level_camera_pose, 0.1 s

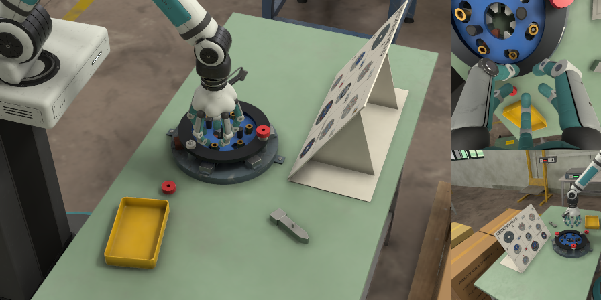R -47 1176 1322, -1 100 0, -9 0 -100, 44, tips 0 -30 146, 29 -9 147, 17 24 147, -18 24 146, -29 -10 146. Base. Camera 2108, -1 68 73, 100 2 0
R488794581499600500491500400044t500500500i500500500m500500500r500500500l500500500 B500500500

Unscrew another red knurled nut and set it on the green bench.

R498794586500600500455500411044
